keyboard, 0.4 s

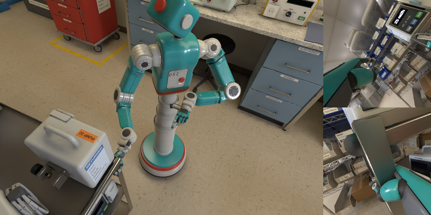R -137 740 274, 33 27 -90, -94 -2 -35, 0, tips 10 31 77, 14 29 80, 3 29 79, -8 31 80, -21 35 73. L 87 656 439, -29 54 -79, 23 84 50, 0, tips 22 -51 63, 19 -72 80, 3 -27 42, -6 -25 39, -15 -24 36. Camera 1563, 3 77 64, 100 -4 0

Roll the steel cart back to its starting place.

R> a24 little -2 2 1
